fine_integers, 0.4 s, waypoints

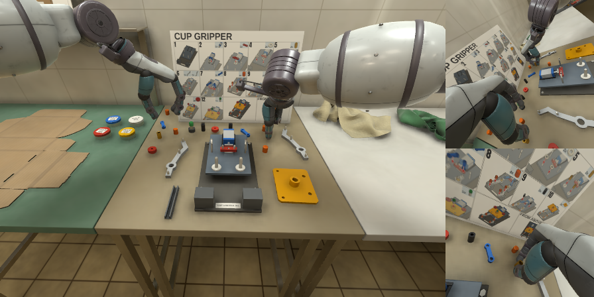R 858 -141 24, 0 0 -100, 94 -34 0, 0, tips 21 44 153, 24 72 155, 9 54 82. L 823 187 114, 0 0 -100, -57 82 0, 45, tips 22 -25 153, 34 -91 155, 9 -90 154. Base. Camera 266 2 390, 80 2 -60, 2 -100 0
85803,-14115,2360,25677,18099,66,0,2120,4378,15277,2404,7234,15495,893,5414,8200,82304,18712,11420,9400,-29969,-48,4460,2168,-2543,15287,3371,-9057,15489,906,-9029,15443,0,0,0

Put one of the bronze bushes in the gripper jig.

85792,-14112,4725,25675,18099,70,0,2235,5214,15079,2524,6410,15255,886,5510,7868,82284,18725,11456,9400,-29970,-47,4480,2180,-2459,15328,3368,-9059,15486,902,-9009,15440,1,-2,0
